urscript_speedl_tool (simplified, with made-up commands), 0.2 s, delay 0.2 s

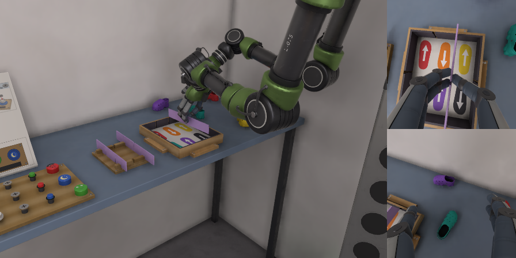R 15 462 1415, -56 74 36, 42 -11 90, 126, tips 0 -75 146, 12 74 147, -12 74 147. L -4 521 1208, -31 92 22, 73 9 68, 0, tips 0 7 144, 12 -7 146, -12 -7 146. Base. Camera 594, 2 42 91, 100 -4 0

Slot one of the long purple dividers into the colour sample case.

right: speedl(in_tool([0.000, 0.000, 0.000, 0.00, 0.00, 0.00]), a=5)
right: rq_move(0)
right: set_thumb([0.000, 0.000, 0.000])
right: set_index([0.000, 0.000, 0.000])
right: set_middle([0.000, 0.000, 0.000])
left: speedl(in_tool([0.007, 0.001, 0.008, 0.00, 0.00, 0.00]), a=5)
left: rq_move(255)
left: set_thumb([0.000, 0.000, 0.000])
left: set_index([0.000, 0.000, 0.000])
left: set_middle([0.000, 0.000, 0.000])
set_base([0.000, 0.000, 0.00])
